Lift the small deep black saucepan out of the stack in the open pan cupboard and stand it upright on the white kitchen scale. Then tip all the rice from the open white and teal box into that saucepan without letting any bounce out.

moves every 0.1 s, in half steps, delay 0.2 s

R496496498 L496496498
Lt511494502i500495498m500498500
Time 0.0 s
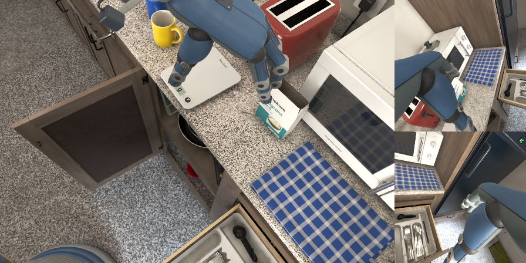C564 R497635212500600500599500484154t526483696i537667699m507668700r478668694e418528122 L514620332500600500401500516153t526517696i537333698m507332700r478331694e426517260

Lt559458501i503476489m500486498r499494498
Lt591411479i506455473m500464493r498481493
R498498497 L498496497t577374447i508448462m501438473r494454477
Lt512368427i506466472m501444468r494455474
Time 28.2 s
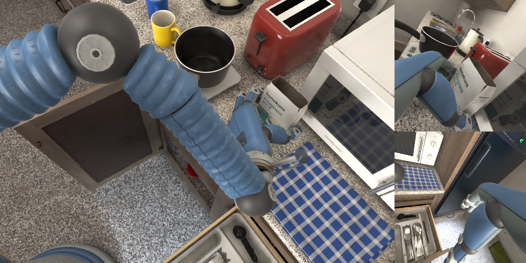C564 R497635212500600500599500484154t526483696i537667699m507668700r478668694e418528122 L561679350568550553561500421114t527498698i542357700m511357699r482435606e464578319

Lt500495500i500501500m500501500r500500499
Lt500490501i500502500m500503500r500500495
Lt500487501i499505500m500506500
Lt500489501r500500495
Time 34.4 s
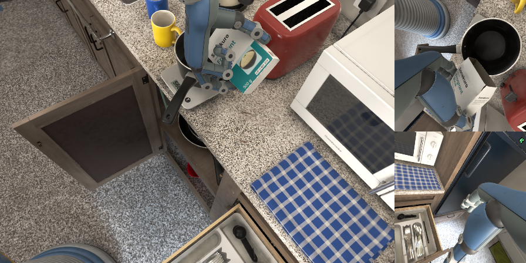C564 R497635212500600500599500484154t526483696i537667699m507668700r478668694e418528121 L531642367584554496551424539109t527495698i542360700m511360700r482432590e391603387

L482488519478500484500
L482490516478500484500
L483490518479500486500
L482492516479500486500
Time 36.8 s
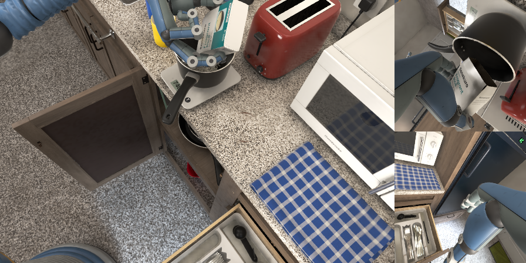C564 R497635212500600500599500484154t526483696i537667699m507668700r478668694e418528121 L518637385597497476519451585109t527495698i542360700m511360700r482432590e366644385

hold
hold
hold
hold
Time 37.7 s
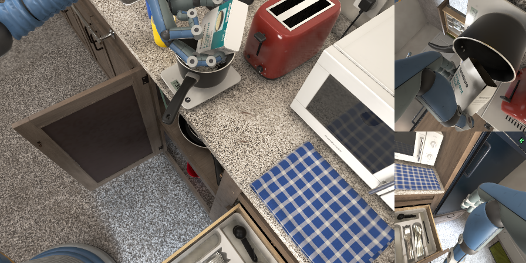C564 R497635212500600500599500484154t526483696i537667699m507668700r478668694e419528121 L518637385597497477519451585109t527495698i542360700m511360700r482432590e366644385

L513492475521500514500
L517492467530500520500
L521490459537500525500
L523492455540500530500
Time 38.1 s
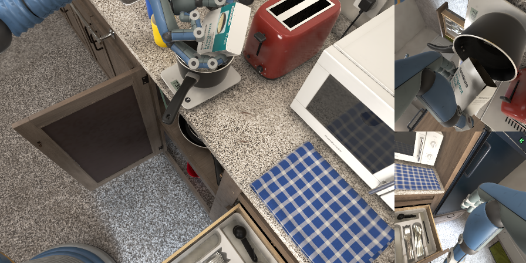C564 R497635212500600500599500484154t526483696i537667699m507668700r478668694e418528121 L520637383597503476521447582109t527495698i542360700m511360700r482432590e366642385

L526492455541500531500
L526496455543500530500
L526498455543500530500
L524500456543500530500
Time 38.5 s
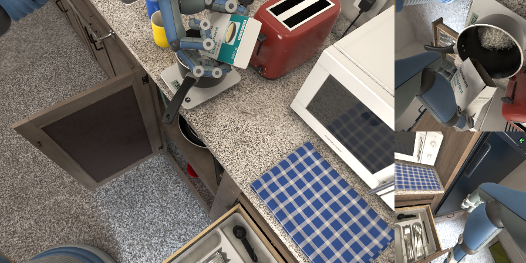C564 R497635212500600500599500484154t526483696i537667699m507668700r478668694e418528121 L524638376595525480532433567109t526495698i542360700m511360700r482432590e373627389

L524500456543500530500
L524504456543500530500
L524506459542498528500
L524510459542498528500
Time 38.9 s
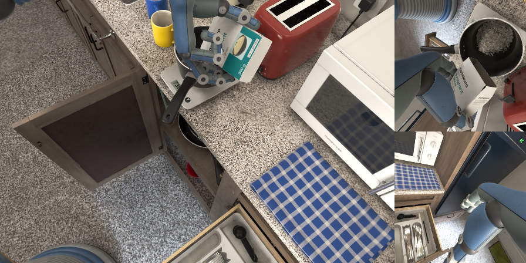C564 R497635212500600500599500484154t526483696i537667699m507668700r478668694e418528121 L528640370589544488543425550109t526495698i542360700m511360700r482432590e383613389

L521514461542498528500
L521514461543500530500
L519518463541500531500
L521520464543500530500
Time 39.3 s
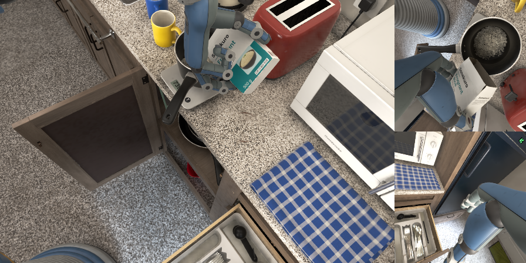C564 R497635212500600500599500484154t526483696i537667699m507668700r478668694e418528121 L532643366582557499554423535109t526495698i542360700m511360700r482432590e393602387

L519522465543500530500
L517524467542500528500
L517524467542500528500
L517526467542500528500
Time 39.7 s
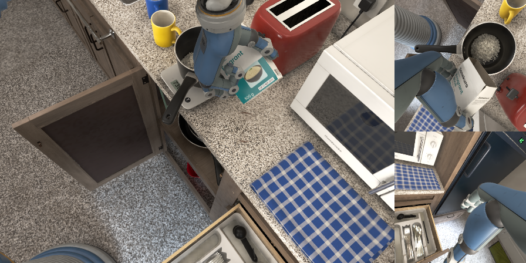C564 R498635212500600500599500484154t526483696i537667699m507668700r478668694e418528122 L535648361570569515568428515109t526495698i542360700m511360700r482432590e411585378

L520526467543502527500t501489501
L521526469545506526500
L527524472544512522500
L529524475543518517500
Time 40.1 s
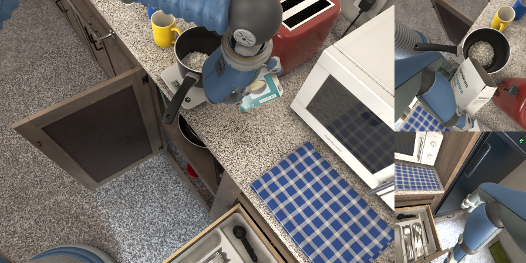C564 R497635212500600500599500484154t526483696i537667699m507668700r478668694e418528122 L538653357559574531578438499109t527495698i542360700m511360700r482432590e427575365

L531522479541524514500
L532524483541526511500
L533522485541528511500
L532524486541530511500e563510434
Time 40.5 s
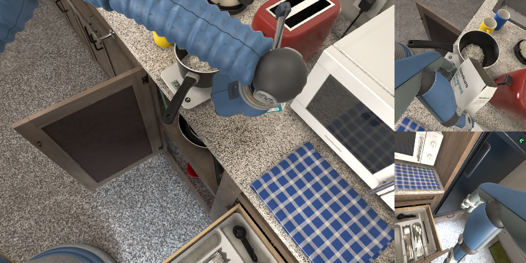C564 R497635212500600500599500484154t526483696i537667699m507668700r478668694e418528122 L543657355557571542582448477109t527495698i542360700m511360700r482432590e439571354

L532524483541530511500
L531526484541530511500
L531526484541530511500
L531526484541530511500
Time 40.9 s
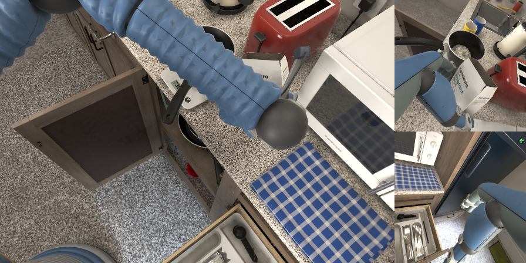C564 R497635211500600500599500484154t526483696i537667699m507668700r478668694e418528122 L548661353559566547580460456109t527495698i542360700m511360700r482432590e445571347

L529526485540530510500
L530528487540530510500
L530530490538528511500
L528530491538526511500
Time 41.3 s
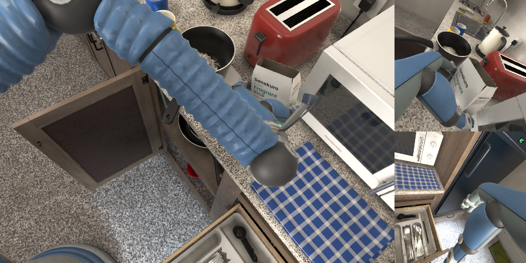C564 R497635212500600500599500484154t526483696i537667699m507668700r478668694e418528122 L554665352563558551574477436109t527495698i542360700m511360700r482432590e453573337

L522530493532522509500
L516532495525518506500
L509534498515512503500
L503536498
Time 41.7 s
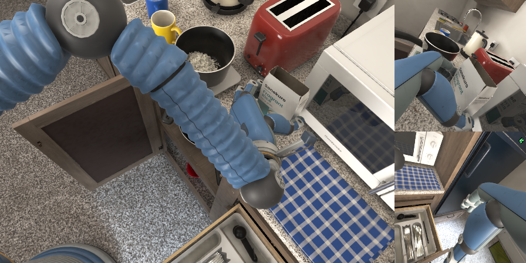C564 R498635211500600500599500484154t526483696i537667699m507668700r478668694e418528122 L559671351567551554564497423109t527495698i542360700m511360700r482432590e460577328

L499536498
L498532497
L496522498
hold
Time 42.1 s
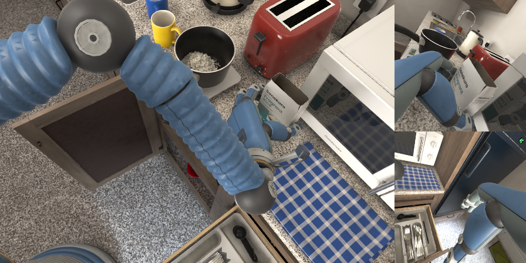C564 R497635212500600500599500484154t526483696i537667699m507668700r478668694e418528122 L560677351568550553562500421109t527495698i542360700m511360700r482432590e462581325

hold
hold
Lt501491500i500504500m499505499
Lt500497500i500501500m500502500
L497496500500500500500t500501500i500499500m500499500
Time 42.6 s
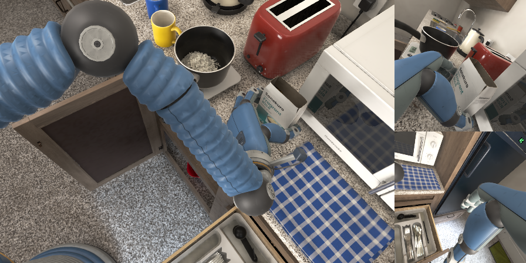C564 R497635211500600500599500484154t526483696i537667699m507668700r478668694e418528122 L560679351568550553561500421109t527496698i542360700m511360700r482432590e462582325

Lt500502500i500498500m500497500
Lt500503500i500497500m500496500
L498496497t500503500i500496500m500496500
Lt500510500i499488500m500487500r500502507
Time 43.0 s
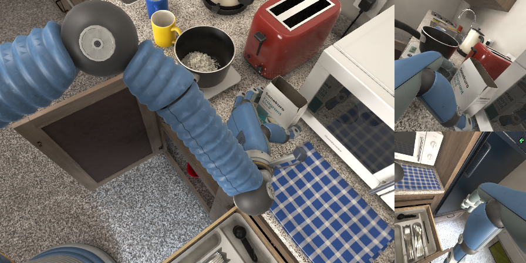C564 R497635212500600500599500484154t526483696i537667699m507668700r478668694e418528122 L560679351568550553561500421115t527499698i542358700m511357700r482432590e462582325

Lt500510501i499485500m500484500r500504510
Lt500507500i500488500m500488500r500504510
Li500495500r500501508
L496494498r500500506
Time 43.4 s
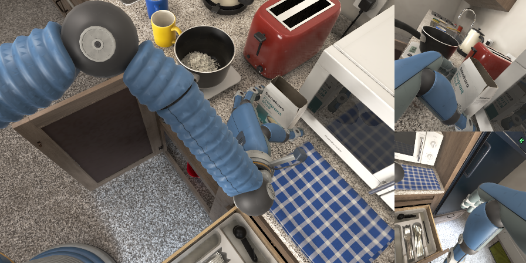C564 R497635212500600500599500484154t526483696i537667699m507668700r478668694e418528122 L560679351568550553561500421140t526510698i542343700m511343700r482435599e463582325

L486486491
L474476482
L457460467
L443448455
